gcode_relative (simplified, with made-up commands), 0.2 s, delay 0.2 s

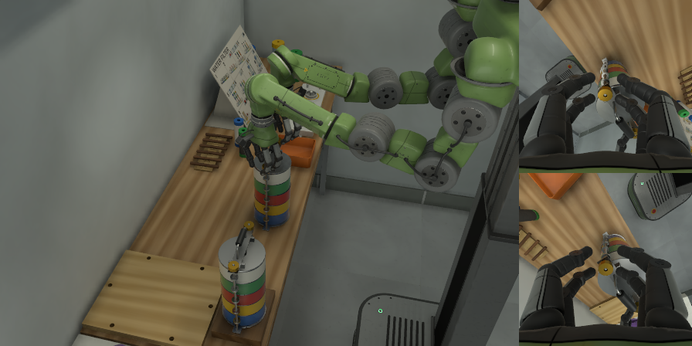R 557 -83 273, 0 -1 -100, -82 58 0, 35, tips 19 -26 146, 18 25 147, -18 24 147, -18 -24 146. L 581 80 275, 0 -1 -100, 82 -58 1, 31, tips 18 24 147, 18 -23 147, -18 -24 147, -18 24 146. Base. Camera 293 1244 1224, 19 -75 -63, -97 -24 -1

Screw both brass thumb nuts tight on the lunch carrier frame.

T1 G91 G1 X0.0 Y0.0 Z0.0 A0.0 B0.0 C0.0 S33.5
T1 M100 (index) 0.0 -1.8 -0.1
T2 G91 G1 X0.2 Y0.3 Z0.6 A0.0 B0.0 C0.0 S31.7
